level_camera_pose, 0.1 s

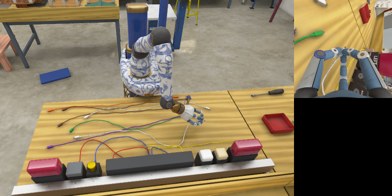R 328 889 703, 83 56 1, 32 -45 -84, 6, tips 0 -13 146, 5 3 143, -11 8 146. Base. Camera 962, 2 72 70, 100 -2 0
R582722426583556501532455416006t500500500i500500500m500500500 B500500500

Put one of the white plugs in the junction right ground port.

R571722421582556488517455413000t500506497m506493496
